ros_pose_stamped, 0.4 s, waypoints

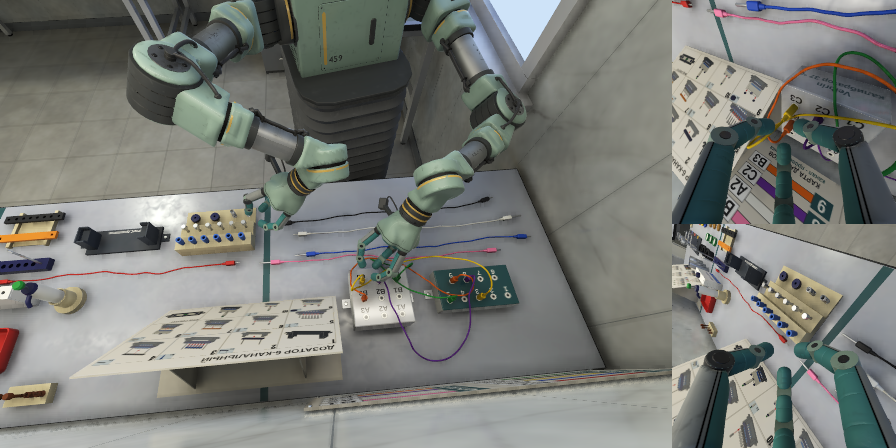R 423 -325 161, -13 -69 -71, 13 70 -70, 28, tips 0 -22 146, 19 11 146, -19 11 147. L 615 -107 135, 29 -56 -77, -34 69 -63, 26, tips 0 21 146, 18 -10 146, -19 -11 147. Base. Camera 802 -242 777, -44 12 -89, 28 96 0
right_pose: {position: {x: 0.4233, y: -0.3249, z: 0.1612}, orientation: {x: -0.085, y: -0.921, z: 0.379, w: 0.034}}
right_gripper: {position: 0.0276}
right_thumb: {thumb_x: 0.0000, thumb_y: -0.0220, thumb_z: 0.1463}
right_index: {index_x: 0.0187, index_y: 0.0111, index_z: 0.1464}
right_middle: {middle_x: -0.0186, middle_y: 0.0110, middle_z: 0.1466}
left_pose: {position: {x: 0.6146, y: -0.1066, z: 0.1355}, orientation: {x: -0.216, y: 0.917, z: -0.326, w: 0.080}}
left_gripper: {position: 0.0264}
left_thumb: {thumb_x: 0.0000, thumb_y: 0.0212, thumb_z: 0.1461}
left_index: {index_x: 0.0181, index_y: -0.0102, index_z: 0.1463}
left_middle: {middle_x: -0.0188, middle_y: -0.0109, middle_z: 0.1466}
base: {forward: 0.0000, left: 0.0000, turn_left: 0.000}

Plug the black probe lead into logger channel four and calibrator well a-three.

right_pose: {position: {x: 0.3952, y: -0.2529, z: 0.0990}, orientation: {x: -0.085, y: -0.921, z: 0.379, w: 0.035}}
right_gripper: {position: 0.0281}
right_thumb: {thumb_x: 0.0000, thumb_y: -0.0214, thumb_z: 0.1468}
right_index: {index_x: 0.0191, index_y: 0.0112, index_z: 0.1468}
right_middle: {middle_x: -0.0183, middle_y: 0.0110, middle_z: 0.1467}
left_pose: {position: {x: 0.5682, y: 0.0137, z: 0.1540}, orientation: {x: -0.127, y: 0.984, z: -0.107, w: 0.070}}
left_gripper: {position: 0.0287}
left_thumb: {thumb_x: 0.0000, thumb_y: 0.0217, thumb_z: 0.1461}
left_index: {index_x: 0.0191, index_y: -0.0108, index_z: 0.1465}
left_middle: {middle_x: -0.0194, middle_y: -0.0115, middle_z: 0.1468}
